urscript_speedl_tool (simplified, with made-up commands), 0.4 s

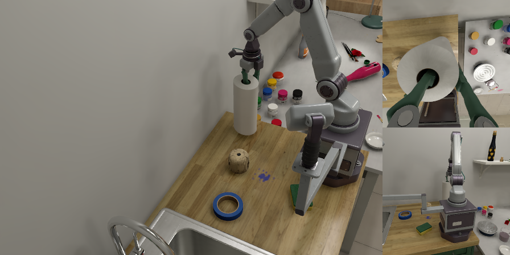R 158 891 1209, 0 100 -1, 75 1 66, 30. Camera 1128, -6 67 74, 100 9 0

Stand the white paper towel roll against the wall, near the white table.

speedl(in_tool([0.020, -0.008, -0.043, 0.00, 0.00, 0.00]), a=5)
rq_move(202)
